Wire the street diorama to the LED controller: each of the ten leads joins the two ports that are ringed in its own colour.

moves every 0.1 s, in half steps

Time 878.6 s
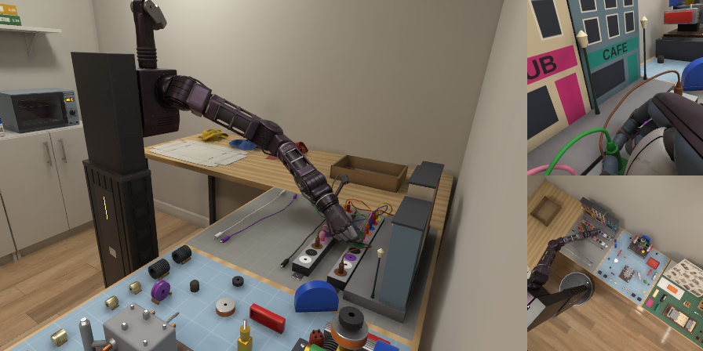C521 R569614438572568485483496401002t516529591i515548592m506538552r491536547l481535542e505565521

hold
hold
hold
hold
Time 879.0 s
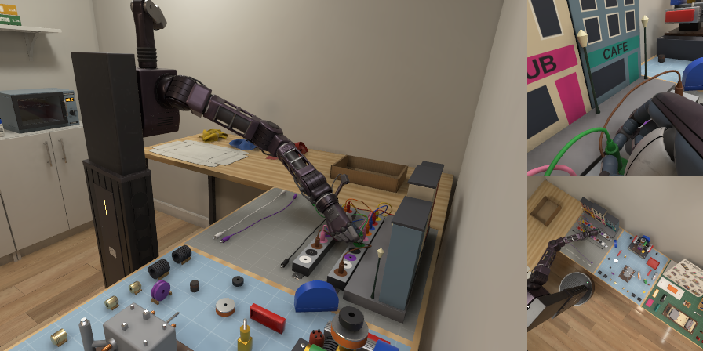C521 R569614438572568486484497401002t516529591i515548592m506538552r491536547l481535542e505565520

hold
hold
R498502504
R498504504t501517491i504484490
R498506504t501517490i504484489
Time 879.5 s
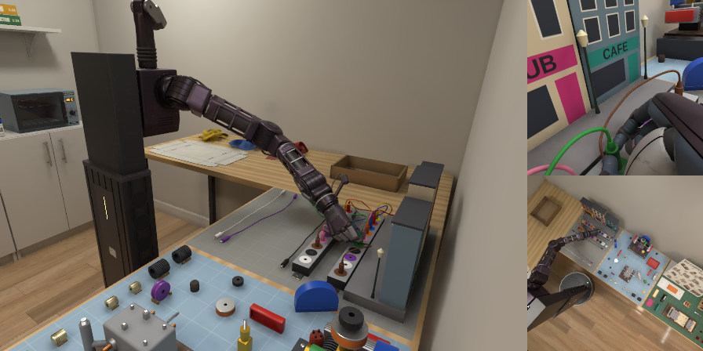C521 R569614438572568486484497401002t516529591i515548592m506538552r491536547l481535542e505565521

R498508504500500500500
hold
hold
hold
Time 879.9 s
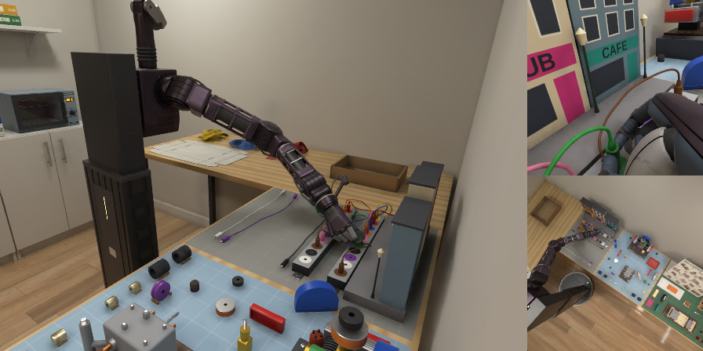C521 R569615438572568486484497401002t516529591i515548592m506538552r491536547l481535542e505565520

hold
hold
hold
hold
R500504506
